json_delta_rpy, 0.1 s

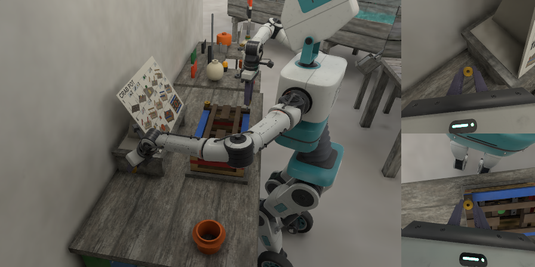R 308 7 212, 0 0 -100, -11 99 0, 28. L 548 576 105, 57 -8 -82, -15 -99 -1, 27. Base. Camera -157 1178 900, 43 -69 -58, -85 -53 -1

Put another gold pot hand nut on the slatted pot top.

{"right": {"grip": 0.12}, "left": {"position": {"x": -17.5, "y": -14.6, "z": 15.6}, "grip": 0.12}}
